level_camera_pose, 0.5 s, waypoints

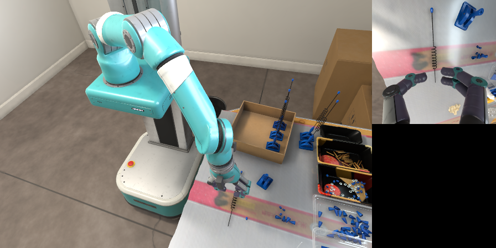R 65 600 303, 19 98 -7, 92 -21 -35, 22, tips 0 -19 108, 10 18 109, -10 18 109. Camera 659, -7 72 69, 100 10 0
R516650326519598493592479465022t500500500i500500500m500500500

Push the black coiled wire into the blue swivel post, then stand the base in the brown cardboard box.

R519664323516598494592483465022
